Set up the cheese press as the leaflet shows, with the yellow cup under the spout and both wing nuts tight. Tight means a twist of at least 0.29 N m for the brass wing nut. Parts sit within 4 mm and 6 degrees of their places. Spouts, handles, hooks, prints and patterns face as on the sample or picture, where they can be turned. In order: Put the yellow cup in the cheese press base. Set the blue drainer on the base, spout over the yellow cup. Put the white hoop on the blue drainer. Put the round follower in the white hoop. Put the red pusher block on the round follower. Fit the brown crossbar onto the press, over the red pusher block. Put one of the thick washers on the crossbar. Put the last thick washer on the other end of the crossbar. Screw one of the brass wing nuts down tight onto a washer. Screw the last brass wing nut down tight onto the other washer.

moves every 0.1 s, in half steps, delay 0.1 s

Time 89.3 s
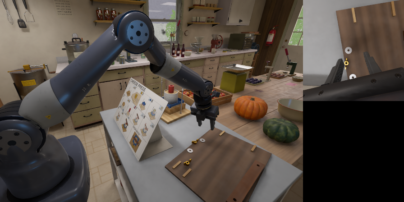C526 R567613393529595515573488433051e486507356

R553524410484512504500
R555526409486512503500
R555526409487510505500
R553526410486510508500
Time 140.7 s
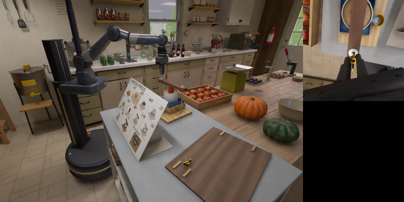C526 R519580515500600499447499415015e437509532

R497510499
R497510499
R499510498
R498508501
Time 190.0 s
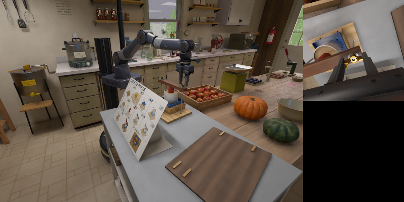C526 R551585470500600500542500409042e490515528

R497498499500612500500
R497498499500604500500
R498498501500578500500
R498500501500546500510
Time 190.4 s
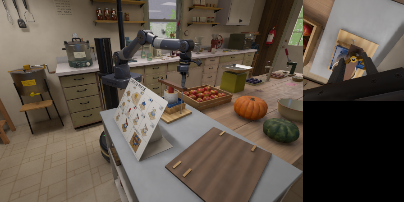C526 R551585470500600500463500407042e489515528

R498506501500508500509
R498510501500474500500
R498508501500436500500
R496502502500406500500
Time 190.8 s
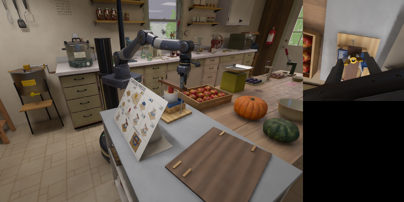C526 R551586470500600500453500412051e490516528

R496498502500390500500
R498498501500388500500
R498498501500390500500
R498498501500390500500
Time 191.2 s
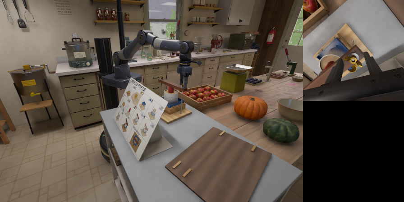C526 R550587470499600500528500404051e490516528

R498498501500388500500
R498500501500390500500
R498500501500388500500
R498498501500390500500
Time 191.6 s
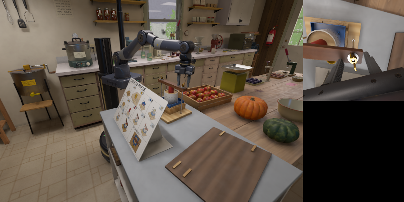C526 R551587470499600500590500456051e490516528

R498498501500386500500
R498498501502388499500
R498498501502390499500
R496498500500388500500
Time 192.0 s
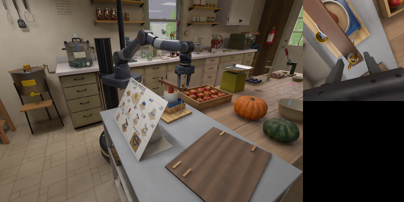C526 R551587470499600500593501537051e490516528

R496498502500390500500
R498498501500388500500
R498498501500388500500
R498498501500388500500
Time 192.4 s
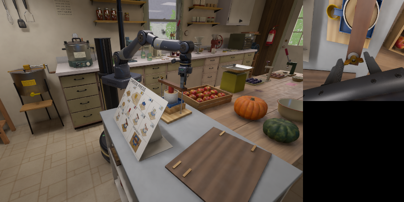C526 R550587470499600500535500594051e490516528

R498498501500388500500
R498500501500390500500
R498500501500388500500
R498498501500392500460
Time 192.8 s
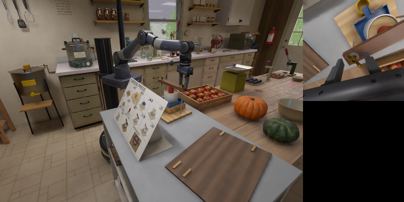C526 R550587470499600500454500589051e490516528

R498498501500406500460
R498498501500428500462
R498498501500460500500
R498498501499486498500
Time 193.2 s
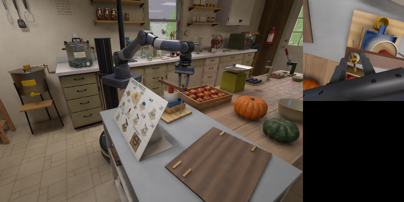C526 R551587470499600500408499539031e490516528

hold
hold
hold
R498498501500500500495
hold
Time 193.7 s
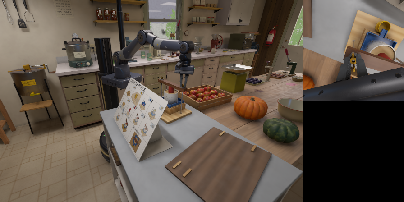C526 R550587470499600499406500533016e490515528

hold
R498498501500528500500
R498500501500560500500
R498500501500586500500
R498500501500602500500
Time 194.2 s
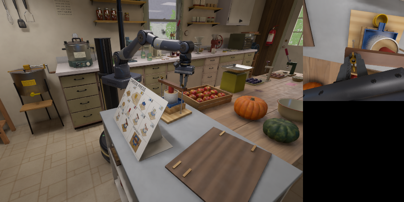C526 R550587470499600499419500559016e490516528

R498500501500610500500
R498500501500610500500
R500500500500612500500
R500500500500612500500
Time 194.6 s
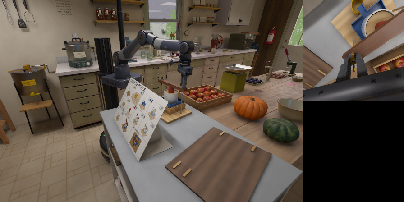C526 R550587470499600500488500599016e490516528

R500500500499612498500
R500500500499612498500
R498500501500610500500
R498500501500612500500
